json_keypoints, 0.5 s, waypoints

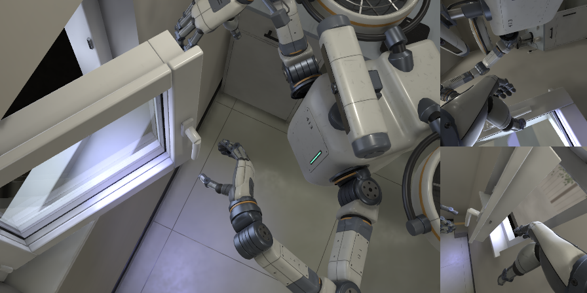R 333 -190 1739, 0 0 -100, 100 0 0, 96, tips 15 -12 123, 21 106 124, 4 106 125, -13 107 122, -28 104 102. L 384 14 1563, 47 -76 -45, 85 53 -2, 63, tips 15 -6 124, 21 -85 126, 5 -83 126, -13 -83 122, -28 -87 110. Camera 569 289 2603, -19 -28 -94, -93 35 9
{"right": {"points": [332.6, -190.5, 1858.8, 274.7, -190.3, 1738.7, 390.7, -190.4, 1738.9], "thumb": [14.9, -12.0, 123.1], "index": [21.1, 105.6, 124.2], "middle": [3.9, 106.3, 125.3], "ring": [-12.6, 106.7, 121.6], "little": [-28.1, 104.3, 102.2]}, "left": {"points": [327.8, 105.7, 1616.9, 419.2, 36.2, 1562.7, 348.9, -7.8, 1564.2], "thumb": [15.0, -5.8, 124.2], "index": [20.9, -84.8, 125.6], "middle": [4.6, -82.8, 125.7], "ring": [-12.7, -83.5, 121.6], "little": [-28.1, -87.3, 109.6]}}

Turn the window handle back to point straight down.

{"right": {"points": [332.5, -191.1, 1858.6, 274.7, -191.0, 1738.5, 390.7, -191.2, 1738.7]}, "left": {"points": [306.2, 137.0, 1623.8, 396.5, 67.3, 1568.2, 325.9, 23.9, 1569.7], "thumb": [15.0, -7.7, 124.1], "index": [20.9, -85.5, 125.6], "middle": [4.4, -85.2, 125.6], "ring": [-13.0, -85.9, 121.2], "little": [-27.6, -87.7, 109.3]}}
